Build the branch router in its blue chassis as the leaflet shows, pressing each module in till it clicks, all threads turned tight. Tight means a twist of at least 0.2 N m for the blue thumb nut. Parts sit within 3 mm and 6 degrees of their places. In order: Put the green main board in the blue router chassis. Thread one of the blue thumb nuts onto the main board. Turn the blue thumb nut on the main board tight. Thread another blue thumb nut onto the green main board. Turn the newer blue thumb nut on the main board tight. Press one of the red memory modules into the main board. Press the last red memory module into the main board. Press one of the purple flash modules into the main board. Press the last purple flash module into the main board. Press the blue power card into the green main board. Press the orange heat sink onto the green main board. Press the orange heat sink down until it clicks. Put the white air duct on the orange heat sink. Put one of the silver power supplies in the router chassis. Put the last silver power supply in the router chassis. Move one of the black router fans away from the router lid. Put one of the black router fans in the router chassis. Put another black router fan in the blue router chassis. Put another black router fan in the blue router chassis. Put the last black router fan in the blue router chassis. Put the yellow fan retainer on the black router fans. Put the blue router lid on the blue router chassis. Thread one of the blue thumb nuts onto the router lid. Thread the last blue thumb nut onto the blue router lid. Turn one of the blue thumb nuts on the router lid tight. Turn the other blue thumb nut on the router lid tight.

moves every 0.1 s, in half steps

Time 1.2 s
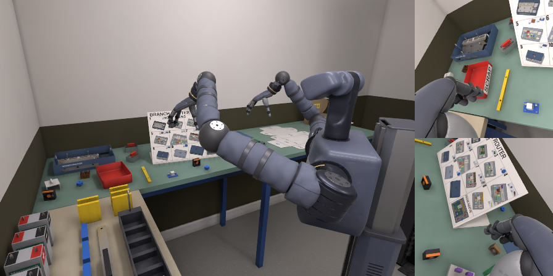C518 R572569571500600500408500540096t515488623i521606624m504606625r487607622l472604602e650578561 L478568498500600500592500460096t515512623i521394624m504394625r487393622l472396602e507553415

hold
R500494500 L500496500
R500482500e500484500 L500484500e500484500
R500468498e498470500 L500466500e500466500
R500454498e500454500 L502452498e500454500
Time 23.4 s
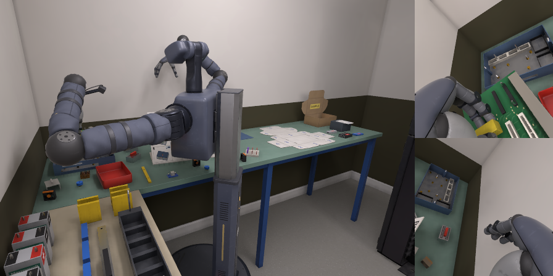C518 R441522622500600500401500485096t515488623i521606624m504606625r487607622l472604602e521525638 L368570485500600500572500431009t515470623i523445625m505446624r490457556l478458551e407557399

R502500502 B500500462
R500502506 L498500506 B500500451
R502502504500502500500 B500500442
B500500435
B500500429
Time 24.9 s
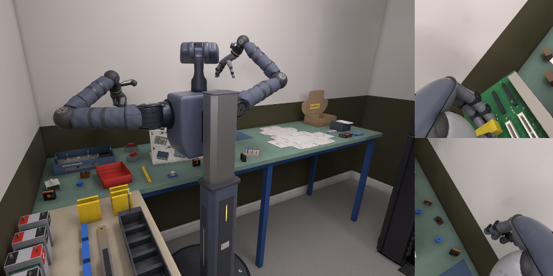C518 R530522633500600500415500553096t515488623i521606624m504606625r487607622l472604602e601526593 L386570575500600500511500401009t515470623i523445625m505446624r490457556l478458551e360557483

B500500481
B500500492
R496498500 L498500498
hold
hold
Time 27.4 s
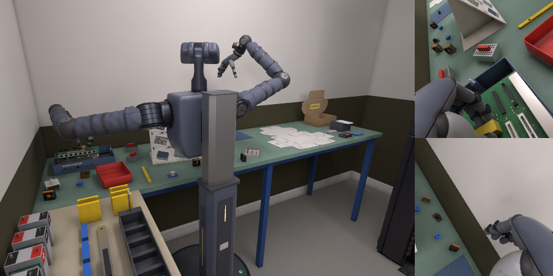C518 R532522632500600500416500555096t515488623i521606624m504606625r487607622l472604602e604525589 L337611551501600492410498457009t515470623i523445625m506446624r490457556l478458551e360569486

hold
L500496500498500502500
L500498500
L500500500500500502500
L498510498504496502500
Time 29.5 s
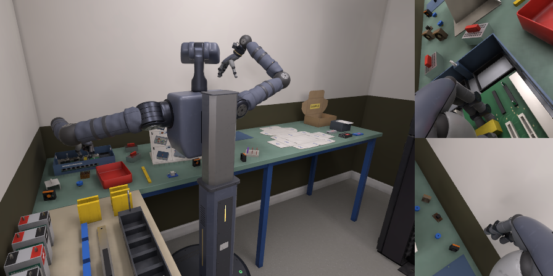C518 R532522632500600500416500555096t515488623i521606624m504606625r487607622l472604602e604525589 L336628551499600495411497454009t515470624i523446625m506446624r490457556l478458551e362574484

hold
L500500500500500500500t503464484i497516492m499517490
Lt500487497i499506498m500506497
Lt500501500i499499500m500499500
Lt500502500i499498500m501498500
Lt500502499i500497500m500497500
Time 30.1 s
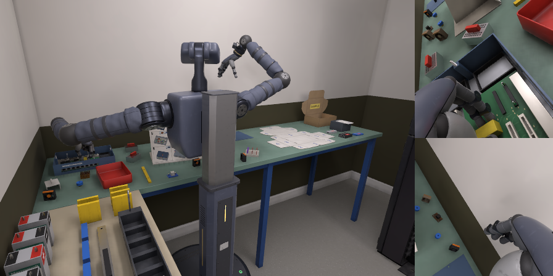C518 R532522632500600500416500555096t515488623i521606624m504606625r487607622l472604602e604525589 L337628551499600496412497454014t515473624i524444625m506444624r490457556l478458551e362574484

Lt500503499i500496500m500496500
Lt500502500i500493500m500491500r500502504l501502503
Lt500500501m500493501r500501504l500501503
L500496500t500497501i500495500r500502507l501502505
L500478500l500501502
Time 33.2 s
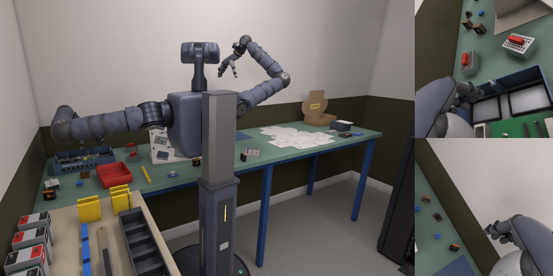C518 R532522632500600500416500555096t515488623i521606624m504606625r487607622l472604602e604525589 L344612556499600497432497426096t516511623i521395624m504394625r487399623l472404606e362567473

Ll500490495
Li500499500l500494497
Ll500496498
hold
L500488500t499486502i500512501m500508500r500507500l500508504
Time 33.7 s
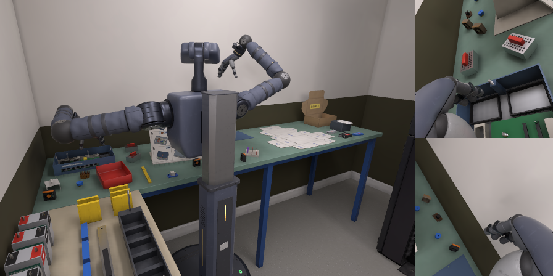C518 R532522632500600500416500555096t515488623i521606624m504606625r487607622l472604602e604525589 L344612556499600497432497426096t516512623i521394624m504394625r488394622l472396603e362567473

L500462500t499481502m500512500r500512500
L500428500i500513500m500512500r500511500l500509504
L500396500t500488500i500512500m500512500r500511500l501510503
L508386495500488500500t500488500i500513500m500512500r500512500l500509502
L521398485500464500500t500487500i500513500m500512500r500511500l500514501
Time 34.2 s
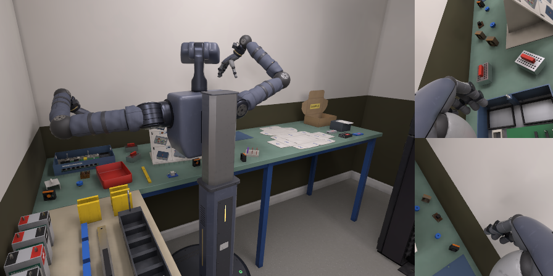C518 R532522632500600500416500555096t515488623i521606624m504606625r487607622l472604602e604525589 L346589555499600497437497422057t515487625i521417625m504414625r488413622l472413609e361563474

L534428474502442500500t500488500i500512500m500512500r500512500l500514500
L544464469502430500500t500491500i500512500m500512500r500512500l500512500
L548490467502424500500t500492500i500510500m500512500r500512500l500506500
L550500469504422500500t500498500i500505500m500505500r500510500l500505500
L550504469504422500500t500497500i500503500m500505500r500505500l500504500
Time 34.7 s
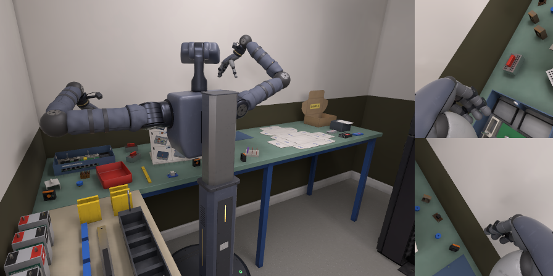C518 R532522632500600500416500555096t515488623i521606624m504606625r487607622l472604602e604525589 L357582547499600499499499400030t515476625i521432625m504429625r488430622l472428609e370554451

L550506469502424498500t501497499i500502500m500501500r500503500
L544522473502432498500t501489497i500506499m500503499e531478456
L531550480502444498500t500498500i500501500m500501500e522488469
L521574487502462498500t500493498i500504499m500503499e515490479
L510586495t499505501i500497500m500501500e507494492
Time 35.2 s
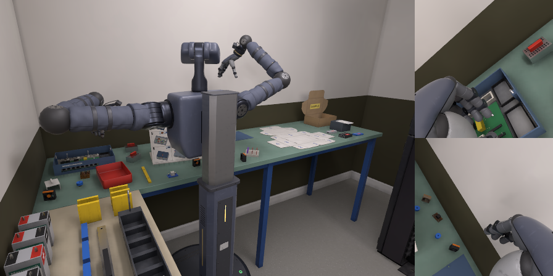C518 R532522632500600500416500555096t515488623i521606624m504606625r487607622l472604602e604525589 L367594542500600500547500412019t515468623i521436625m504433625r488432622l472430609e378547439

L502590498t500504501
L498590500i500497501
L500580500
L500562500
L500540500
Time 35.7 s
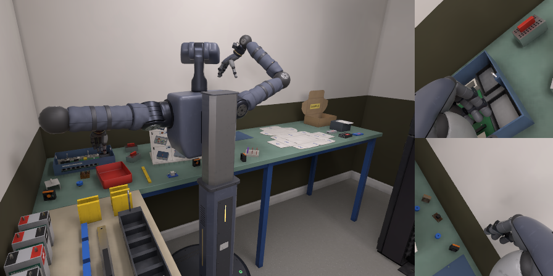C518 R532522632500600500416500555096t515488623i521606624m504606625r487607622l472604602e604525589 L367615542500600500547500412026t515474624i521433626m504433625r488432622l472430609e376548441

L500518500
hold
hold
L502520500
L502542500
L500550500
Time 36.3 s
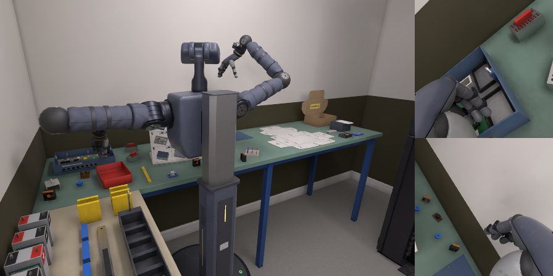C518 R532522632500600500416500555096t515488623i521606624m504606625r487607622l472604602e604525589 L367620542500600500547500412026t515474624i521433626m504433625r488432622l472430609e375549443

L498542500
L500524498
hold
L502500500
hold
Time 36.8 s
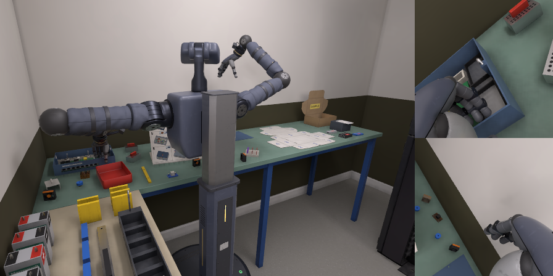C518 R532522632500600500416500555096t515488623i521606624m504606625r487607622l472604602e604525589 L367626542500600500547500412026t515474624i521433626m504433625r488432622l472430609e374550444

Lt500495500i500505500m500503501r500505500l500504500
Li500506500m500504501l500505500
Lt500495500i500506500m500504500r500506500l500505500
Lt500496500i500506500m500506500r500506500l501505500
Lt500496500i500506500m500506500r500505500l501505500
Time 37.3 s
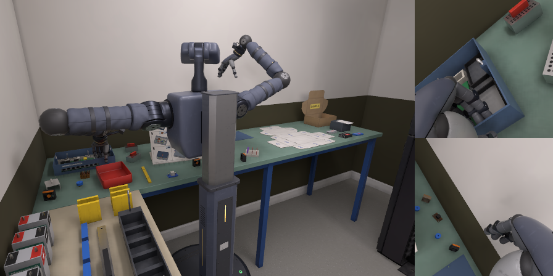C518 R532522632500600500416500555096t515488623i521606624m504606625r487607622l472604602e604525589 L367626542500600500547500412014t515468624i521440626m504437625r488438622l472436609e374551444

Lt500496500i500506500r500506500l500505500
Lt500496500i500506500m500506500r500506500l500505500
Lt500495500i500506500m500506500r500506500l500505500
Lt500495500i500504500m500506500r500505500l500505500
Lt500495500i500502499m500505499r500501499l500505500
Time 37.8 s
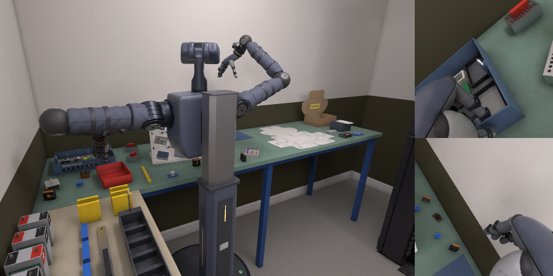C518 R532522632500600500416500555096t515488623i521606624m504606625r487607622l472604602e604525589 L367626542500600500547500412001t515462625i521446627m504446626r488446622l472444609e374551444

L500500500500498500500t500498500i500502499m500502499r500502499l500504500
L502500502500496500500t502482493i499514495m500506497r500504498l500506500
L506500506500492502500t504465481i498522490m500510494
L507500511500490500500t507454469i497528485m501513492r501506497l502503499
L509500513500490500500t508454469i497526486l503504498
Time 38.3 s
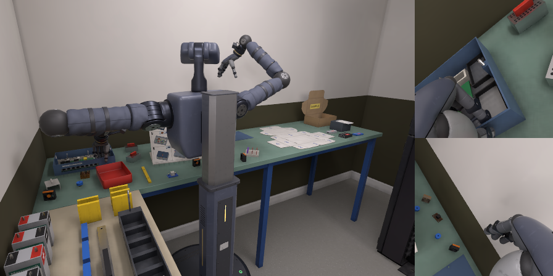C518 R532522632500600500416500555096t515488623i521606624m504606625r487607622l472604602e604525589 L367626543499600500551500414000t514461625i521451625m505449625r487448621l471448610e373552445

L511498515502492500500t509453469i497526486m500512494
L513498521502492498500i497525486
R504502504 L515498523502490498500l504505498
L515498523502490500500i497524487m501510495r501504498
L515498523502490500500
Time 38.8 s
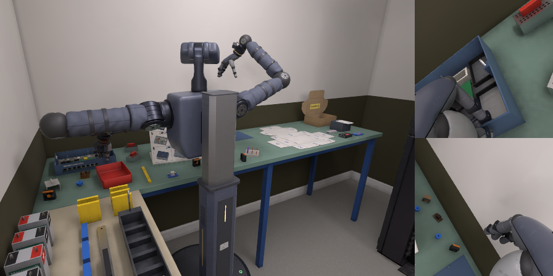C518 R532522631500600500416500555096t515488623i521606624m504606625r487607622l472604602e604525589 L368626545499600499558500418000t512462624i521452625m504450625r488448621l471447610e371555448

L513498523502490498500
L515498523502492498500
L515498523502492500500t512452468m497510494r500504498l505505498
L515500523502490500500
L515498523502490500500
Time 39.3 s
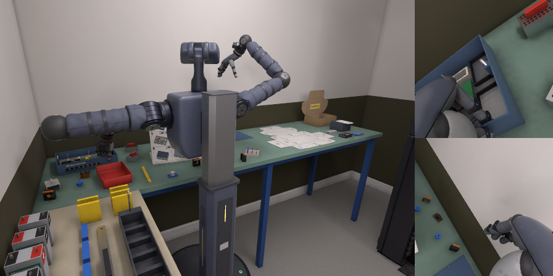C518 R532522631500600500416500555096t515488623i521606624m504606625r487607622l472604602e604525589 L369626548499600499564500423000t511462624i521452625m502450625r488448621l472447610e369558452

L513498523502490500500t515452468i497522488m502509495
L513498521502490500500
L511498517l502505498
hold
R502502504
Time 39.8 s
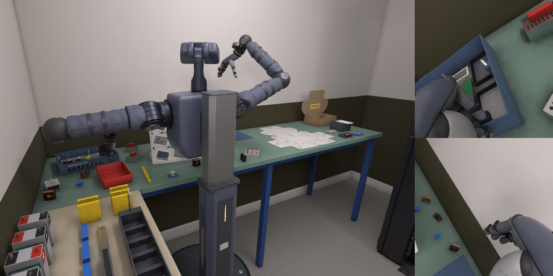C518 R532522631500600500416500555096t515488623i521606624m504606625r487607622l472604602e604525589 L371626550499600499568500427000t511462624i521452625m502450625r487447621l472447610e367561456

Lt516452467l501506498
L506498506502498500500
L505498510502494500500
L507498514502490500500
L509498519502488500500
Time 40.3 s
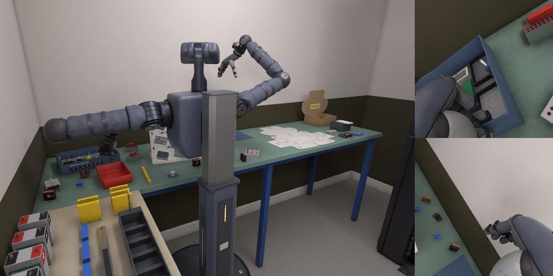C518 R532522632500600500416500555096t515488623i521606624m504606625r487607622l472604602e604525589 L371626552500600500570500429000t511462624i521452625m502449625r487447621l472447610e367562457

L511498521502488500500t517451467r501503499l500506498
L511498523502488500500
L512498525502488500500
L512498527502488500500
R504502504 L514498529502488500500e490516537
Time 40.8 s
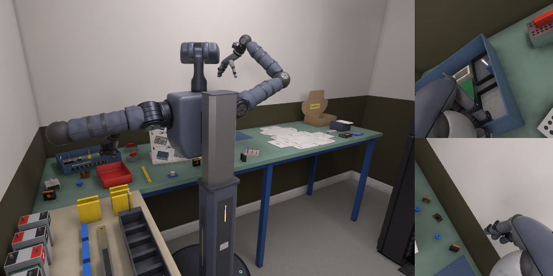C518 R531522631500600500416500555096t515488623i521606624m504606625r487607622l472604602e604525589 L372626554499600499576500435000t511462624i521453625m502449625r488447621l471446610e365566463

L514498529502488500500t519451466i497521489m503509495l501508497
L514498529504488498500
L514498529504488498500
L514498527502488500500
L513498523t511452470i497525486m502512493r500506497l502507498
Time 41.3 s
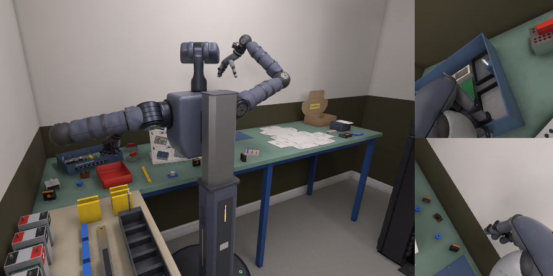C518 R532521631500600500416500555096t515488623i521606624m504606625r487607622l472604602e604525589 L373626558500600498581499442000t511462624i521453625m503449625r488447622l471446610e363569470

L511498517504494500500
L509498511
hold
Lt509462481i498519490m500509495r501504498l501505499
L506500500502502500500t503486495i499507497m500503498r500501500l500501500
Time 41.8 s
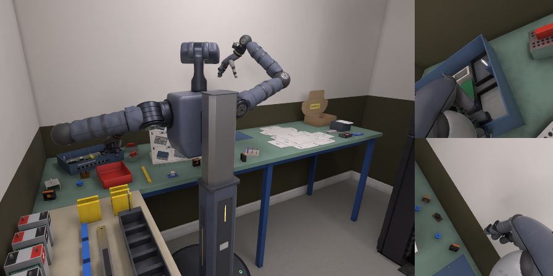C518 R532522632500600500416500555096t515488623i521606624m504606625r487607622l472604602e604525589 L374626560500600499582500443000t510462624i521453625m506450625r487447621l472447611e363570472

L502500496502506500500t500501500i500499500m500499500r500499500l500499500
L501500492500508500500t499502500i500499501m499498500r500498500l500497500
L499500490500508500500t499503500i500498501m500497500r500496500l500496500
L497500490500508500500t499504499i500498500m500496500r500495500l500495500
L497496490500510500500t502509499i500492498m500488500r500490500l500488499
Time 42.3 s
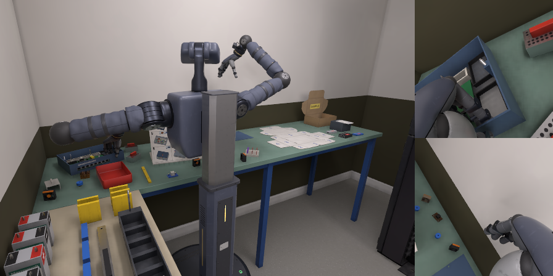C518 R532522632500600500416500555096t515488623i521606624m504606625r487607622l472604602e604525589 L374626559499600500577500437003t510466624i521448626m506446625r487443621l472442611e364568468

L498474494t504509500i500480499m499486500r500490500l500490499
L500452498t504506500i500477498m499490500l501493499
L500446500i500489500m499496500l500496499
L500456500t502500500i500501500
L500474500i500506501
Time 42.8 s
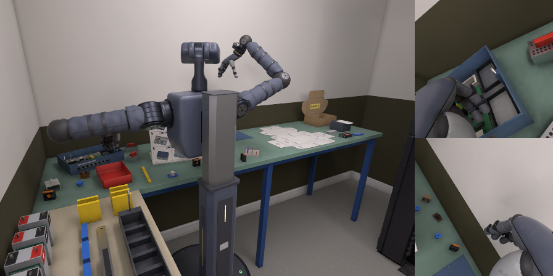C518 R532522632500600500416500555096t515488623i521606624m504606625r487607622l472604602e604525589 L374616558499600500576500435027t514474624i521429625m505433625r487433621l473431609e364564465

Lt501499501
hold
hold
hold
Lt500504501i501495502m499498501r500501500
Lt500516502i501482503m500488503r501512493l501506499
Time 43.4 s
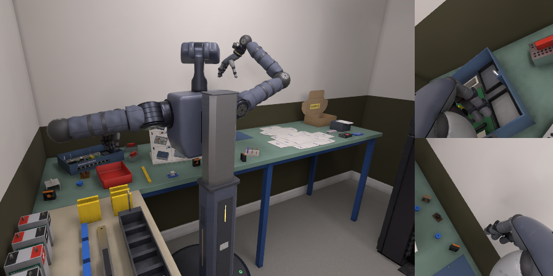C518 R532522632500600500416500555096t515488623i521606624m504606625r487607622l472604602e604525589 L374615558499600500576500435025t515473625i521432626m504433625r487434621l473431609e364564465

Lt500529500i502471501m501474502r502523476l504520489
Lt500533498i502471498m502466500r503525457l507529471
Lt500525497i502478496m502472498r502512457l505523460
Lr501504474l502511465
Lr500500490l500501479
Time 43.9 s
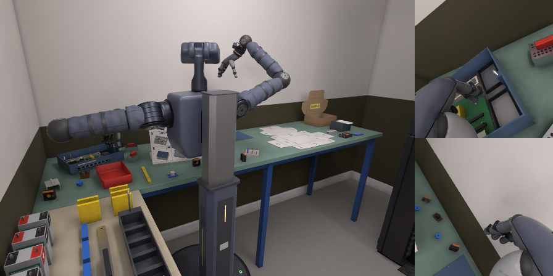C518 R532522632500600500416500555096t515488623i521606624m504606625r487607622l472604602e604525589 L374615558499600500576500435096t515510624i524395625m506395626r490460572l479462569e364564465

Lr500500498
Lt500501500r500500498
Lr500500498l500500498
Lr500500498
L500496500t500496501i500506501m500504500r500500497
L500472500t500488501i500514501m500512499
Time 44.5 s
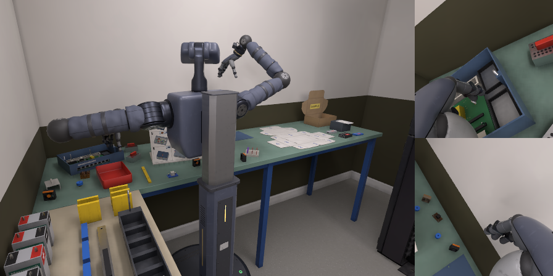C518 R532522632500600500416500555096t515488623i521606624m504606625r487607622l472604602e604525589 L374614558499600500576500435096t515511623i524396625m506394626r490460568l479461560e364564465

L500444500t500489501i500514501m500511500
R500500500 L500410500t500487500i500511500m500512500
L496388498500502500500t500488500i500511500m500512500
L479390485500510500500t500487500i500511500m500512500
L458410465500520500500t500487500i500511500m500512500
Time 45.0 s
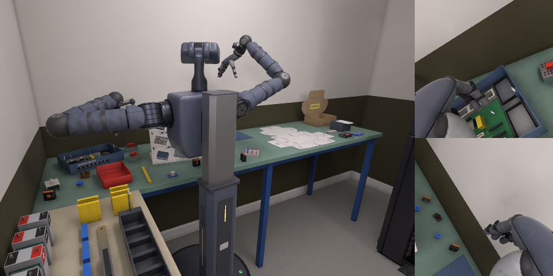C518 R532522632500600500416500555096t515488623i521606624m504606625r487607622l472604602e604525589 L372591557499600500574501432061t515492624i524417626m506414625r490460566l479461559e364559465

L438448436500532498500t500488500i500510500m500512500
L426482411500540498500t500491500i500505500m500505500
L431498391500542500500t500498500i500504500m500505500e589454366
L448500382500540500500t500498500m500503500e596466382
L466500378500538500500t500495499i500505499m500505499r500499499e599476400
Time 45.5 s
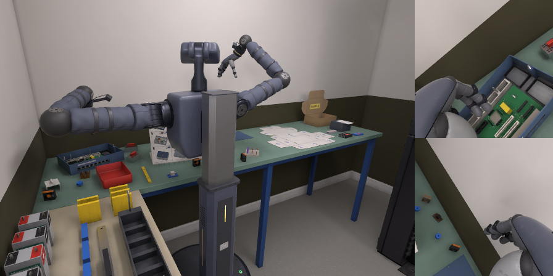C518 R532522632500600500416500555096t515488623i521606624m504606625r487607622l472604602e604525589 L356585533500600500547500412040t515481624i524426626m506425625r490460566l479461559e383548433

L480500374500536500500t500498500i500501500m500502500e598486416
L494500371500534500500e595500430
L504502372500532500500e588514444
L512516381500530500500t500501500r500500501e579526455
L517536399498526500500
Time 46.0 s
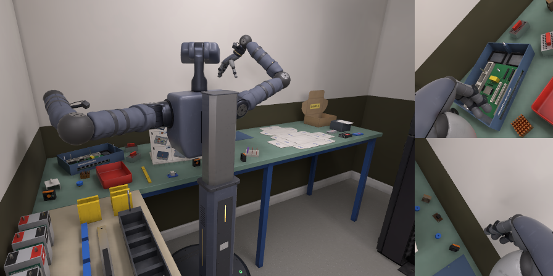C518 R532522632500600500416500555096t515488623i521606624m504606625r487607622l472604602e604525589 L355586499500600501519501402036t515479624i524428626m506427625r490459566l479461559e408549416

L512562439498516500500
L506580476
L500588496498502500500
L498590500
L500588500
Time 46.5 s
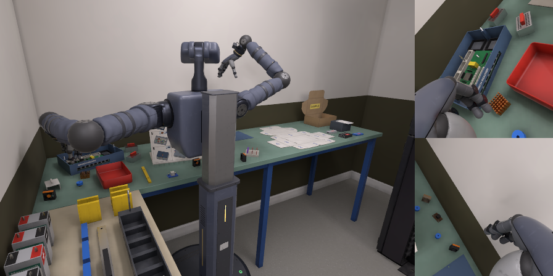C518 R532522632500600500416500555096t515488623i521606624m504606625r487607622l472604602e604525589 L356606491500600500512500401036t515479624i524428626m506427625r490459566l479461559e414553413

L502582500
L500568500
L500548500
L500524500
L500508500
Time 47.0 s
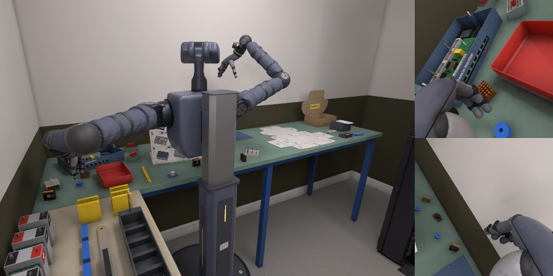C518 R532522632500600500416500555096t515488623i521606624m504606625r487607622l472604602e604525589 L356622491500600500512500401036t515479624i524428626m506427625r490459566l479461559e412555414

hold
hold
L502522502e498512502
L504544502
L502548500500502500500
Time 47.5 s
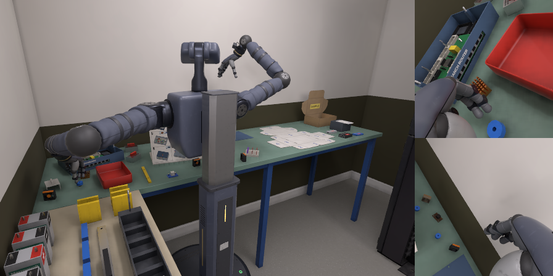C518 R532522632500600500416500555096t515488623i521606624m504606625r487607622l472604602e604525589 L357628491500600500512500401036t515479624i524428626m506427625r490459566l479461559e411557414

L500538498
L500522500
hold
hold
hold
Lt500496500i500505500m500504500
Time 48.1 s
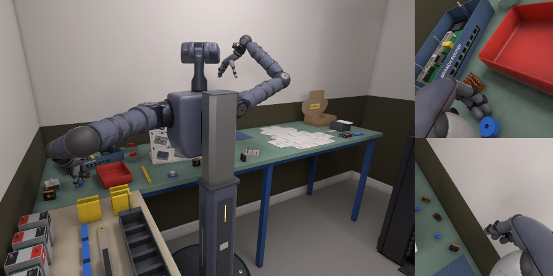C518 R532522632500600500416500555096t515488623i521606624m504606625r487607622l472604602e604525589 L357632491500600500511500401036t515479624i524428626m506427625r490459566l479461559e410558415

Li500506500m500505500
Lt500496500i500506500m500505500
Lt500496500i500506500m500505500
Lt500496500i500506500m500505500
Lt500496500i500506500m500505500
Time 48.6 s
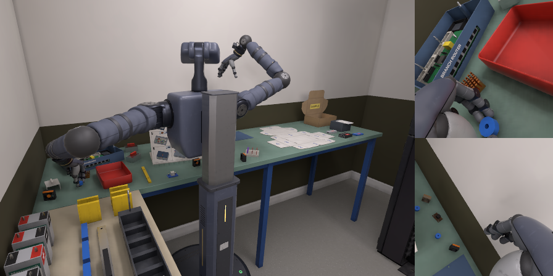C518 R532522632500600500416500555096t515488623i521606624m504606625r487607622l472604602e604525589 L357632491500600500511500401022t515473624i524437626m506436625r490459566l479461559e410558415

Lt500501500i500502500m500505500
Lm500505500
Lt500497499i499504499m500501499
Lt501489498i499506498m500502498r500500498l500500499
Lt501486497i499507498m500502498r500500497l501500497
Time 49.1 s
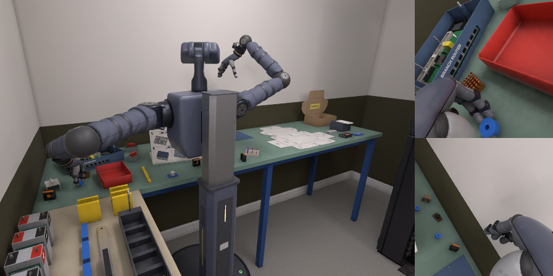C518 R532522632500600500416500555096t515488623i521606624m504606625r487607622l472604602e604525589 L357632491500600500511500401020t515473624i524439626m506438625r490459565l479461559e410558415

hold
L500496500i499507498m500504499r500500497l501499497
L500474500r500500497l501499497
L500452500i499508498
L500446500r500500497l500500498
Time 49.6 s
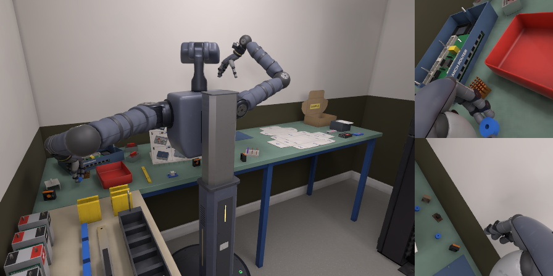C518 R532522632500600500416500555096t515488623i521606624m504606625r487607622l472604602e604525589 L357625491500600500511500401019t514473624i524439626m507438625r490460561l479460554e411557414

L500456500t502488497l500500498
L500474500m499505498r500500497l500500498
Lt502487497i498508497l500499498
Lr500499498
hold
